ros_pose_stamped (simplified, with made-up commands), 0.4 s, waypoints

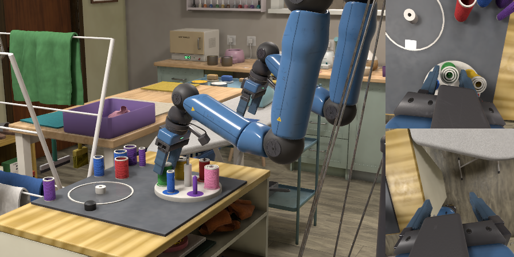R 474 -312 143, 35 -1 -94, -1 -100 0, 94. L 514 146 75, 34 -3 -94, -9 -100 0, 50. Base. Camera -383 1543 604, 48 -84 -24, -87 -50 -1
right_pose: {position: {x: 0.4741, y: -0.3123, z: 0.1430}, orientation: {x: 0.984, y: -0.005, z: 0.175, w: 0.002}}
right_gripper: {position: 0.0940}
left_pose: {position: {x: 0.5143, y: 0.1464, z: 0.0753}, orientation: {x: 0.984, y: -0.042, z: 0.173, w: 0.008}}
left_gripper: {position: 0.0503}
base: {forward: 0.0000, left: 0.0000, turn_left: 0.000}

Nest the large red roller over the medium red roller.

right_pose: {position: {x: 0.4739, y: -0.3123, z: 0.1431}, orientation: {x: 0.984, y: -0.005, z: 0.176, w: 0.002}}
left_pose: {position: {x: 0.5554, y: 0.1409, z: 0.1050}, orientation: {x: 0.984, y: -0.042, z: 0.174, w: 0.008}}
base: {forward: -0.0001, left: -0.0001, turn_left: 0.000}
